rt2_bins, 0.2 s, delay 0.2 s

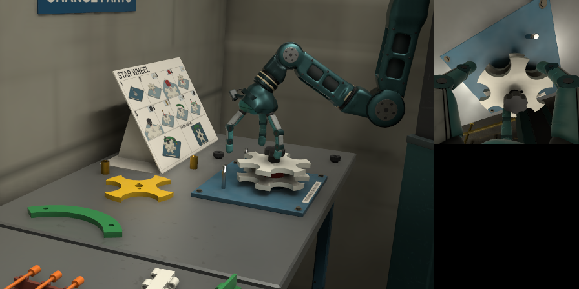R 274 260 105, -1 -1 -100, -34 -94 1, 122, tips 0 -68 153, 59 34 153, -62 36 152. Base. Camera -835 1118 485, 80 -54 -26, -54 -84 5

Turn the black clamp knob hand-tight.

0 131 130 127 128 128 128 73 128 128 128 128 128 128 129 128 128 128 128 128
